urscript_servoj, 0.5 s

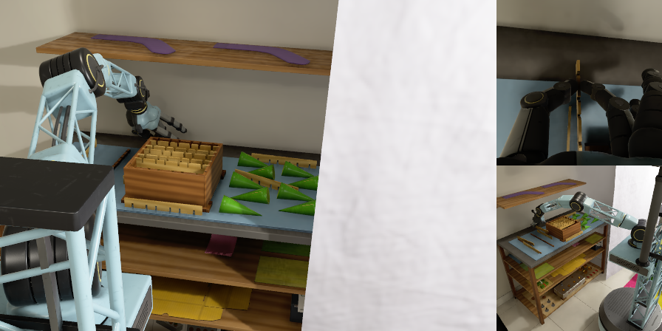R joints -20 67 -23 51 14 30 99, 1111 140 72, 58 -9 -81, -5 -100 7, 0, tips 0 -13 175, 30 108 170, 0 9 178, -30 108 170. Torso joints 457. Base. Camera -562 -349 781, 90 7 -43, 10 -99 4
servoj([-0.3475, 1.1773, -0.4092, 0.8898, 0.2420, 0.5202, 1.7209])
rq_move(255)
set_thumb([0.000, -0.013, 0.175])
set_index([0.030, 0.108, 0.170])
set_middle([0.000, 0.009, 0.178])
set_ring([-0.030, 0.108, 0.170])
set_torso([0.457])
set_base([0.000, 0.000, 0.0000])

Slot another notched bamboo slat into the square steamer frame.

servoj([-0.3097, 0.9184, -0.2587, 1.1206, 0.2014, 0.6916, 1.4893])
set_thumb([0.000, -0.002, 0.170])
set_index([0.030, 0.096, 0.176])
set_middle([0.000, -0.010, 0.168])
set_ring([-0.030, 0.100, 0.175])
